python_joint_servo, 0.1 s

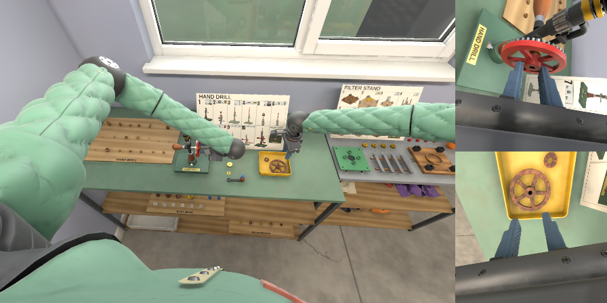R joints 82 29 -118 91 -99 58 -45, 773 -107 127, 0 0 -100, 93 36 0, 33. L joints 79 31 -126 102 45 -107 -156, 689 288 145, 25 81 -53, 79 15 59, 23. Torso joints 903. Base. Camera 141 18 895, 59 16 -79, 25 -97 0
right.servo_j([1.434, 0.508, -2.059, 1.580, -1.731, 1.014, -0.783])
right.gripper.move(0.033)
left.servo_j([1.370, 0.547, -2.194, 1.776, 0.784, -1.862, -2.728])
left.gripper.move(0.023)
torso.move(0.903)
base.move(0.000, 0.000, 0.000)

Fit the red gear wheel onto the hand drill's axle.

left.servo_j([1.371, 0.552, -2.193, 1.777, 0.787, -1.862, -2.728])
left.gripper.move(0.000)
